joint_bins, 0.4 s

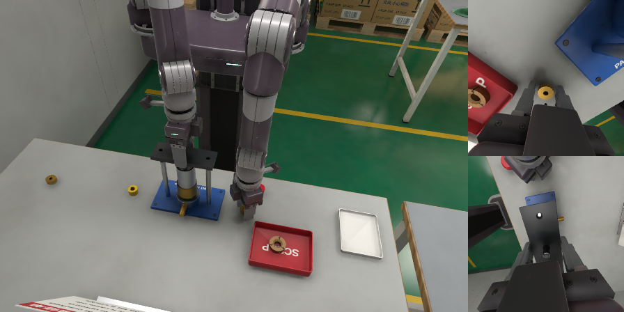R joints -29 30 31 94 0 25 -62, 397 -4 1023, -1 0 -100, 100 0 -1, 56. L joints -4 57 40 79 0 3 -54, 398 165 836, 0 0 -100, -85 -53 0, 42. Torso joints 872. Base. Camera 935 196 1596, -69 -10 -71, -18 98 5

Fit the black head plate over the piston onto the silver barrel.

128 131 129 126 128 126 128 123 128 128 128 128 128 128 128 114 128 128 128 128
